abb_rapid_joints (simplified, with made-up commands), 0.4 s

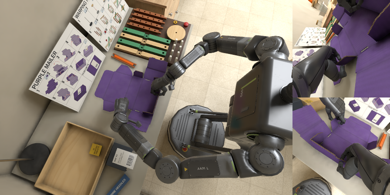R joints 43 30 -61 107 38 -69 62, 428 -23 39, -21 32 -92, 97 17 -16, 0, tips 19 36 105, 20 50 106, 7 46 62, -11 44 56, -22 42 51. L joints 66 26 -76 54 107 -47 -82, 616 111 30, 31 -6 -95, -6 99 -9, 10, tips 18 -29 106, 18 -64 108, 6 -43 75, -10 -40 66, -21 -39 60. Torso joints 322. Base. Camera 400 316 999, 9 -30 -95, -95 -30 0
T_ROB_R: MoveAbsJ [42.5,30.5,-61.1,107.2,38.2,-69.5,61.9], v10, fine, tool0;
T_ROB_R: g_MoveTo 0.0;
T_ROB_R: Set_thumb [18.7,35.8,105.2];
T_ROB_R: Set_index [19.5,50.3,106.1];
T_ROB_R: Set_middle [6.5,46.1,61.9];
T_ROB_R: Set_ring [-10.5,44.1,55.7];
T_ROB_R: Set_little [-21.8,41.6,50.8];
T_ROB_L: MoveAbsJ [66.0,25.7,-76.1,54.0,107.2,-47.0,-82.2], v10, fine, tool0;
T_ROB_L: g_MoveTo 9.5;
T_ROB_L: Set_thumb [17.5,-29.3,106.3];
T_ROB_L: Set_index [17.6,-64.2,107.5];
T_ROB_L: Set_middle [6.2,-43.4,74.6];
T_ROB_L: Set_ring [-9.8,-40.4,66.2];
T_ROB_L: Set_little [-20.8,-39.0,59.6];
Set_torso [322.3];
Set_base [0.0,0.0,0.0];

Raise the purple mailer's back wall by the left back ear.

T_ROB_R: MoveAbsJ [42.0,30.5,-61.3,106.6,37.9,-69.0,61.9], v20, fine, tool0;
T_ROB_R: Set_thumb [20.4,57.1,92.5];
T_ROB_R: Set_index [23.5,35.3,95.1];
T_ROB_R: Set_middle [6.5,45.4,62.5];
T_ROB_R: Set_ring [-10.3,43.1,56.7];
T_ROB_R: Set_little [-21.4,41.6,51.1];
T_ROB_L: MoveAbsJ [66.0,25.6,-76.1,53.9,107.2,-47.1,-82.2], v10, fine, tool0;
T_ROB_L: g_MoveTo 2.5;
T_ROB_L: Set_thumb [17.5,-33.6,106.5];
T_ROB_L: Set_index [18.4,-57.5,108.4];
T_ROB_L: Set_middle [6.2,-43.5,73.6];
T_ROB_L: Set_ring [-10.6,-40.4,65.9];
T_ROB_L: Set_little [-21.0,-39.1,59.3];
Set_base [0.0,-0.1,0.0];
